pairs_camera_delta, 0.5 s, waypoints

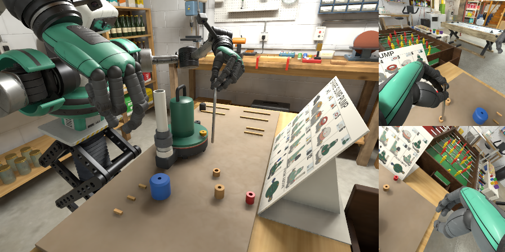R -101 -8 321, 3 90 43, 94 12 -32, 16, tips 15 32 124, 24 63 125, 6 62 125, -10 40 66, -22 39 59. L 73 -112 581, -43 89 -17, -63 -15 76, 0, tips 14 -39 124, 24 -56 125, 6 -54 126, -10 -43 56, -22 -42 51. Base. Camera 1254, -3 -90 -43

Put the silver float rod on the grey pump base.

R: position x=+0 y=+0 z=+0 grip=+1 thumb thumb_x=+0 thumb_y=+0 thumb_z=+0 index index_x=+0 index_y=+0 index_z=+0 middle middle_x=+0 middle_y=+0 middle_z=+0 ring ring_x=+0 ring_y=+0 ring_z=+0 little little_x=+1 little_y=+0 little_z=-1 | L: position x=-31 y=-86 z=+180 rotation rx=+4.3 ry=+20.6 rz=+7.2 grip=-1 thumb thumb_x=+3 thumb_y=-16 thumb_z=-6 index index_x=-1 index_y=+7 index_z=-2 middle middle_x=+0 middle_y=+8 middle_z=-4 ring ring_x=+0 ring_y=+0 ring_z=+0 little little_x=+0 little_y=+0 little_z=+0 | base forward=+0 left=+0 turn_left=+0.0
